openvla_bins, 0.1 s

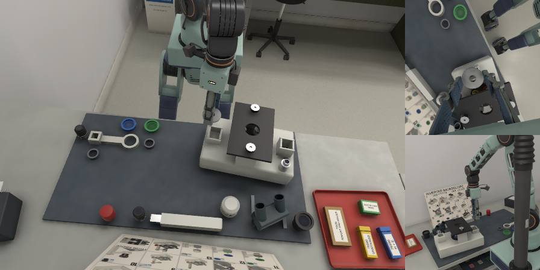R 27 -69 732, -6 56 83, 31 -78 55, 52. Base. Camera 767, 5 -56 -83

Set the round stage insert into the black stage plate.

147 130 123 129 122 119 91 128 128 128
